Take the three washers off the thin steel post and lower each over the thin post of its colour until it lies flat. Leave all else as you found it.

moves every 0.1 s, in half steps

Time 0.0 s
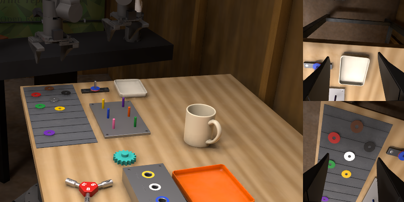C525 R434644618501600500589499546075 L486637662500600500589500546075

R500500500500500500471
R504498501494500498500 L523500513
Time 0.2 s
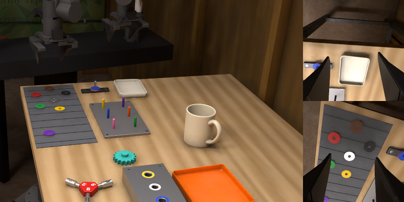C525 R434644619501600500589500546058 L486637663500600500589500546075

R511494503487498496500 L559500533
R529496507478498491500 L583498544
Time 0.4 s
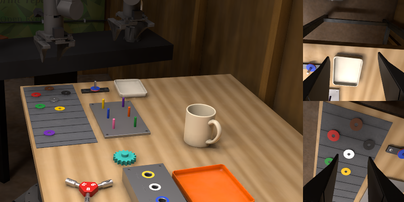C525 R436643619502600495588501547046 L493637666500600500589500546075

R551504511470498489500 L588500548
R571516515466498488500 L568500537
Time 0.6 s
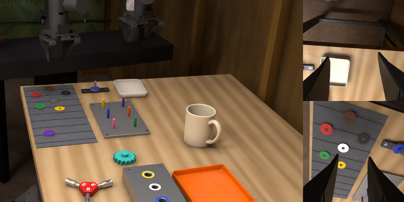C525 R441644620506599484588502548046 L501637670500600500589500546075

R585526517466498488500 L536500519
R590530519466498488500 L511500505
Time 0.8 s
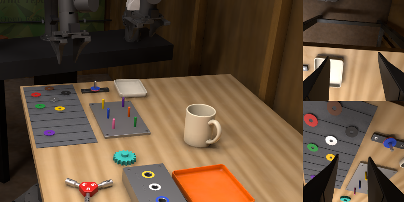C525 R449647622510596474588504548046 L504637672500600500589500546075

R594534522466496488500
R587534522464496487500
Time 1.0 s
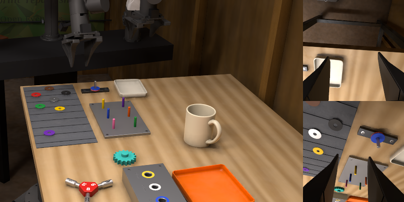C525 R458650624515592463587505549046 L504637672500600500589500546075

R580532520464498487500
R560530514468498488500
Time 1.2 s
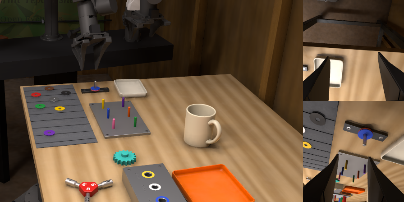C525 R466653625519586453587507549046 L504637672500600500589500546075

R539528508474498490500
R520520504483498495500
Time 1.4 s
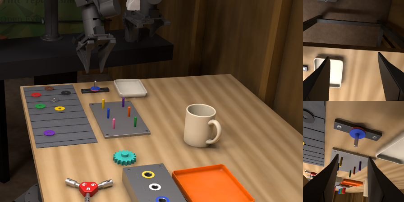C525 R469655626522582446587509549046 L504637672500600500589500546075

R510510503490500497500
R504504501
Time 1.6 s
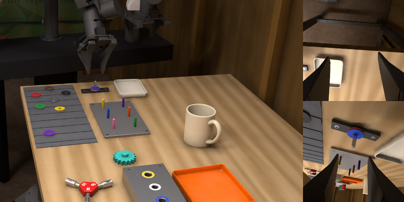C525 R469656626523580444587509549046 L504637672500600500589500546075

hold
R500502500500500500495
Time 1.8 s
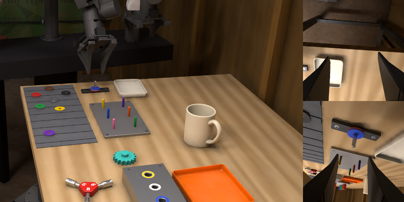C525 R469656626523580444587509549046 L504637672500600500589500546075

R501508496
R502520492501500502500
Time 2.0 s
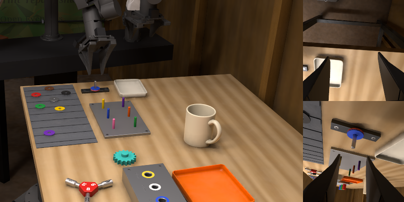C525 R470657626522580444587509548041 L504637672500600500589500546075

R503530490
R501540490501500502500
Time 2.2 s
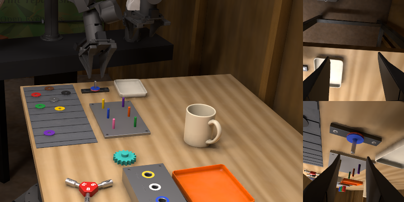C525 R470660625522581445587510548041 L504637672500600500589500546075

R502542494
R501540496
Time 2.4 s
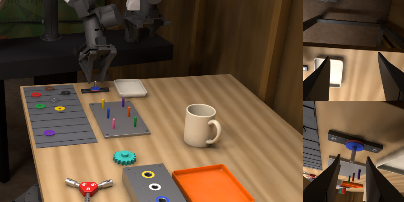C525 R470664624521581445587510548041 L504637672500600500589500546075

R501532498
R500524500
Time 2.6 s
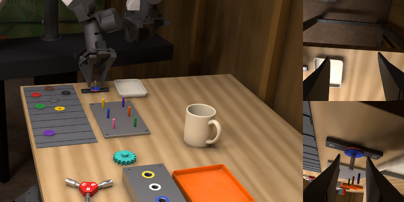C525 R470667624521581445587510548041 L504637672500600500589500546075

R500514500
hold
R500506500502500501500
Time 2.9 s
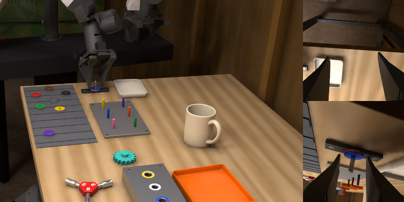C525 R470667624521581445587510548041 L504637672500600500589500546075

hold
hold
R500506500502500499495
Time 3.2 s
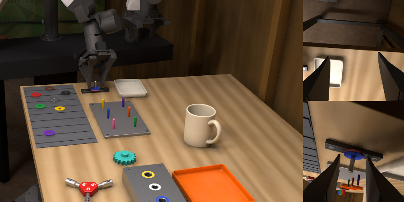C525 R470667624521581445587510548041 L504637672500600500589500546075

hold
R498506499500500500495
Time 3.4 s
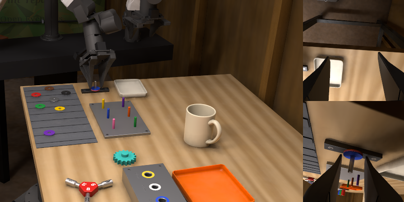C525 R470667624522581445587509549031 L504637672500600500589500546075

hold
R496504501501500502495
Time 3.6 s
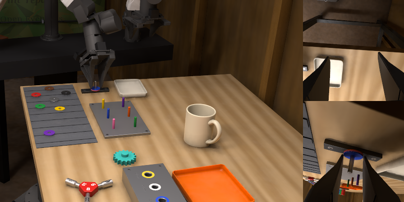C525 R470667624522581445587510548029 L504637672500600500589500546075

hold
R498504501502500501495
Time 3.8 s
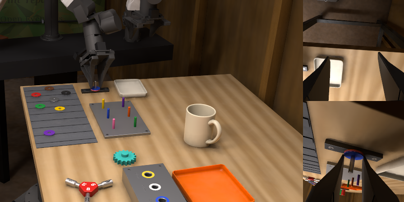C525 R470667624522581445587509549029 L504637672500600500589500546075

hold
hold
R498494501
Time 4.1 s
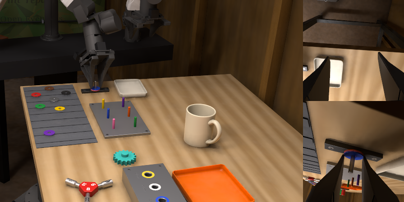C525 R470667624522581445587509549029 L504637672500600500589500546075

R500480500
R500458500
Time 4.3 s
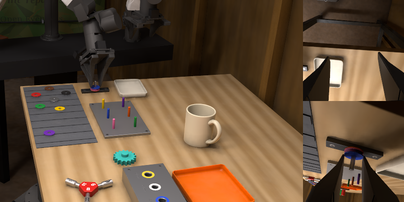C525 R470665624521581445587510549029 L504637672500600500589500546075

R500444500
R500448500
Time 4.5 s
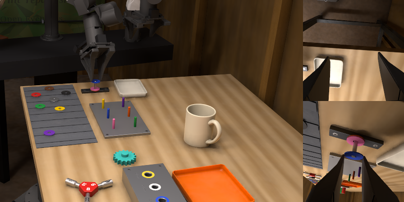C525 R470659624522581445587510549029 L504637672500600500589500546075

R500458500
R502472492500498500500
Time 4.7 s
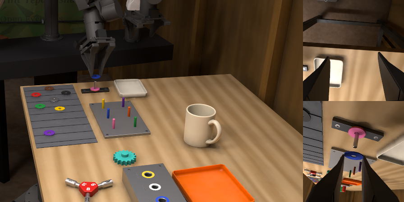C525 R470656624521581446587510549029 L504637672500600500589500546075

R506482481500494500500
R514490460500490500500
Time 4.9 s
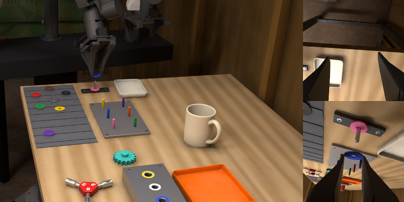C525 R470655621523581446586510551029 L504637672500600500589500546075

R522494440501484498500
R529498419501480498500
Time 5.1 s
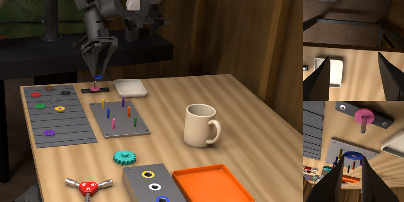C525 R473654615526581447583509555029 L504637672500600500589500546075

R532498407498476499500
R535500400498474499500
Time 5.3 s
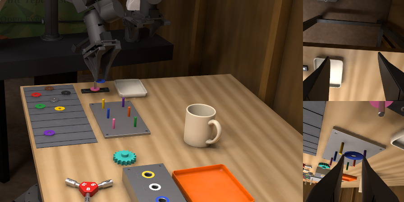C525 R476654606530581449578510561029 L504637672500600500589500546075

R533502397498474499500
R535504398499474498500
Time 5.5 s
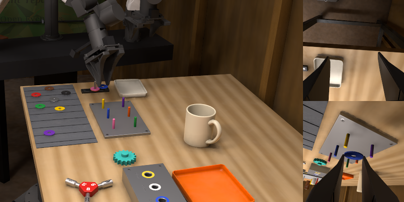C525 R479654597534581452573510568029 L504637672500600500589500546075

R533504397499476498500
R530506409500478500500
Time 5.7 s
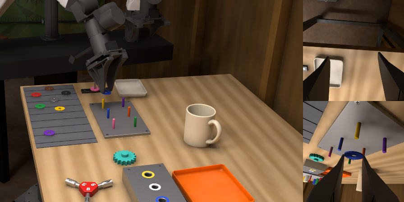C525 R482655587539580454567509573029 L504637672500600500589500546075

R523508423500480500500
R516510446500486500500
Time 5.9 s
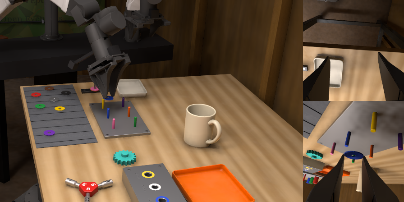C525 R484655580541580457563509577028 L504637672500600500589500546075

R510510466500492500500
R503514478500496500500
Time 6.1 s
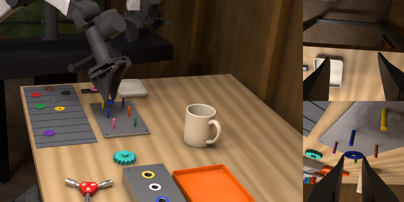C525 R485656577542580458561509578028 L504637672500600500589500546075

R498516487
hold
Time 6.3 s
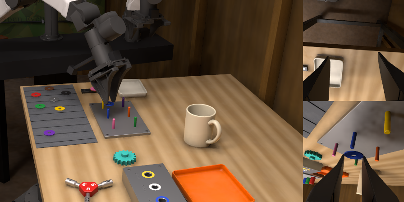C525 R485657576542580458561509579028 L504637672500600500589500546075

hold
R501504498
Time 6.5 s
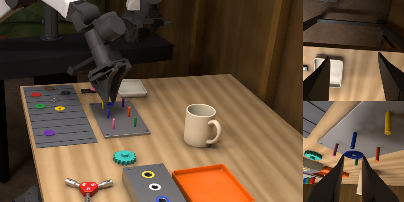C525 R485658576542580458561509579024 L504637672500600500589500546075

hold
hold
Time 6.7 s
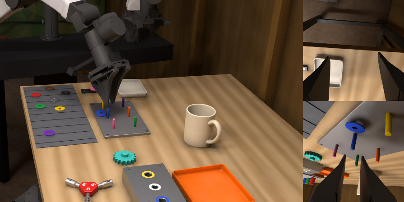C525 R485658576542580458561509579024 L504637672500600500589500546075

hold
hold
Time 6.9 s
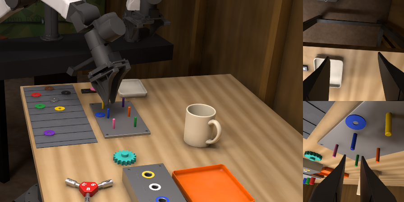C525 R485658576542580458561509579024 L504637672500600500589500546075

hold
R490504505505490497517
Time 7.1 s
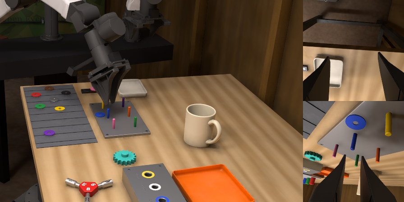C525 R485658576543580458561509579025 L504637672500600500589500546075

R479506513508480494500
R472514517511474491500
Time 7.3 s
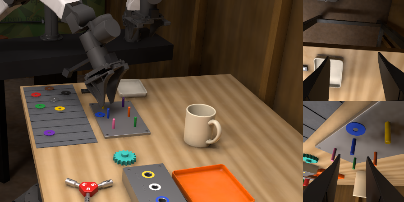C525 R482659578547581464555505584041 L504637672500600500589500546075

R473520515511474491500
R480530511510480495500
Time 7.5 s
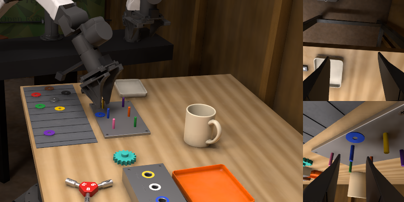C525 R480661579552580471548500588041 L504637672500600500589500546075

R488534507505488497500
R493530502
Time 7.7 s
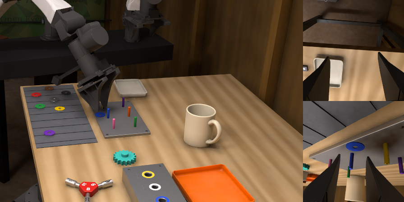C525 R479665580553580474545499589041 L504637672500600500589500546075

R498526499
R500518500
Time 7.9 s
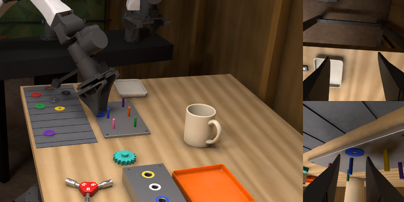C525 R479667579554580474545499589041 L504637672500600500589500546075

R500514500
hold
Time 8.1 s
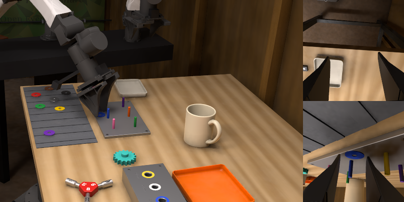C525 R478668579554580474545499589041 L504637672500600500589500546075

hold
hold
R502504501502500499495
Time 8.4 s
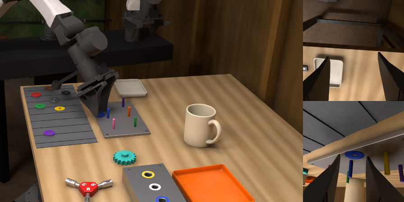C525 R478668579554580474545499589041 L504637672500600500589500546075

hold
R502504501502500499495
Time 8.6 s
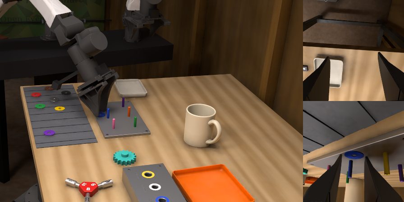C525 R479668580554580475545498589036 L504637672500600500589500546075

hold
R500504500502500499495
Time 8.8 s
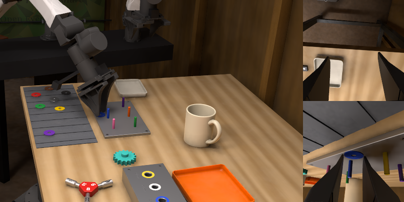C525 R479668580554580475545497589031 L504637672500600500589500546075

hold
R500504500500500500500
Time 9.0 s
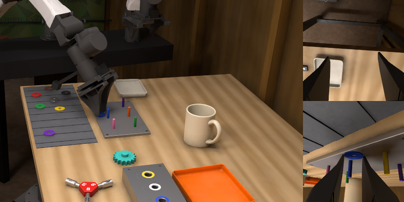C525 R479668580555580476545497589029 L504637672500600500589500546075

hold
R499506498500500500495
hold
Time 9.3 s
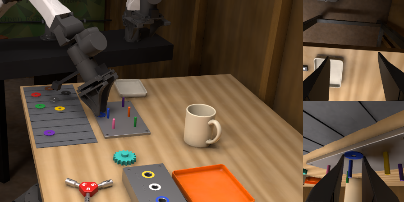C525 R479668579555580475545497589029 L504637672500600500589500546075

hold
R498492501
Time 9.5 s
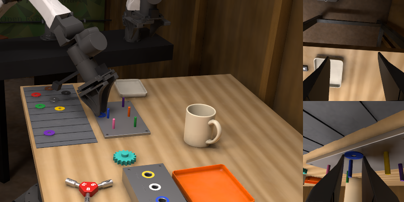C525 R479668579555580475545497589029 L504637672500600500589500546075

R498480501
R499464502
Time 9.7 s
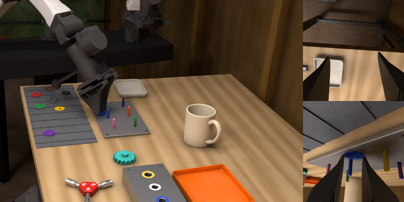C525 R479666580555580476545497589029 L504637672500600500589500546075

R500452500
R501454498
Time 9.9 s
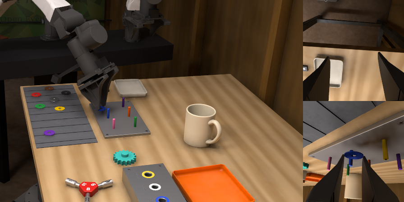C525 R479661580555580476545497589029 L504637672500600500589500546075

R501462498500502500500
R506470487500512500500
